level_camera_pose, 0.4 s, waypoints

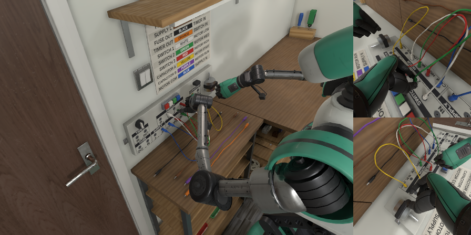R 163 646 979, -27 51 82, -83 31 -47, 7, tips 15 31 124, 16 63 125, 6 43 74, -10 40 66, -21 39 60. L -35 658 863, -77 52 37, -59 -33 -74, 1, tips 12 -33 125, 16 -54 126, 7 -44 66, -10 -42 59, -22 -41 53. Base. Camera 831, -6 63 78, 100 9 0
R541661495473551582417531453007t500500500i500500500m500500500r500500500l500500500 L491664466423552537441467426001t500500500i500500500m500500500r500500500l500500500 B500500500

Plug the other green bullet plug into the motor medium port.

R541661495473551582417531453008i500501500 L489665468422552536444468424000t503487497i501507498r500500499l501500500
